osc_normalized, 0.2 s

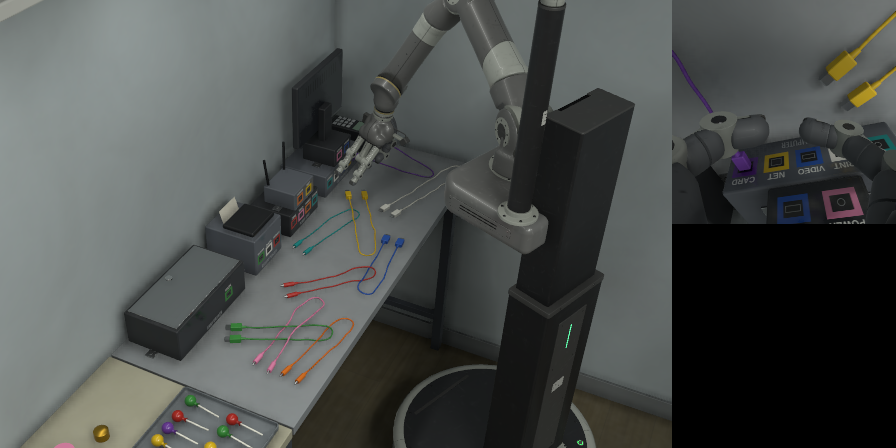R 629 -70 79, 14 4 -99, -10 99 3, 23, tips 0 -24 157, 30 125 157, 0 22 160, -30 123 159. Base. Camera -971 1521 1523, 60 -54 -60, -66 -75 1

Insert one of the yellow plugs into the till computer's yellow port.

[-0.178, 0.197, -0.030, 0.044, 0.001, -0.289, 0.69, 0.000, 0.000, 0.000, 0.000, 0.000, 0.000, 0.000, 0.000, 0.000, 0.000, 0.000, 0.000, 0.000, 0.000, 0.000]
